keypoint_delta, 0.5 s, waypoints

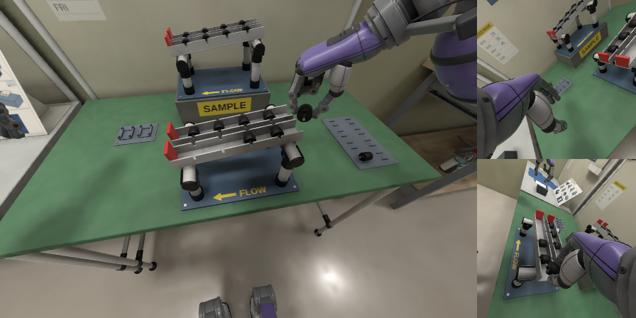R 134 193 274, 0 100 0, -94 0 33, 14, tips 15 26 125, 15 64 126, 7 45 62, -10 43 56. L -385 181 168, 0 100 0, -10 0 -100, 46, tips 15 -16 124, 24 -77 125, 7 -77 126, -10 -40 66. Base. Head -11 52. Camera 1277, 0 79 61, 100 0 0

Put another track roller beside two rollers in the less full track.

R356514477488500511511500485t501513497i502486496r500500500 L500500500500499495501499504t500500500i500501500m500501500r500500500 B500500500 E500500
